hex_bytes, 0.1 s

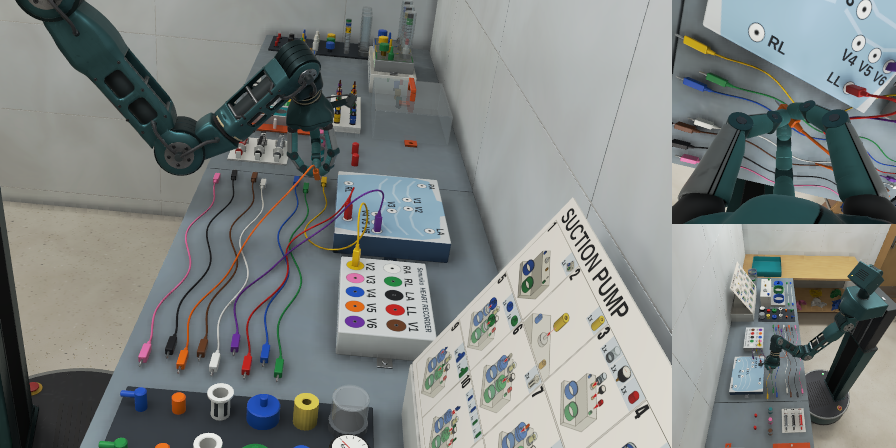R 14 600 1330, 19 98 -2, -7 -1 -100, 1, tips 0 0 148, 11 6 152, -11 7 151. Base. Camera 705, 4 48 88, 100 -9 0

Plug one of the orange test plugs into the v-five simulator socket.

88285481D71782C7FBEDC8008008008008008008008007F3800800800
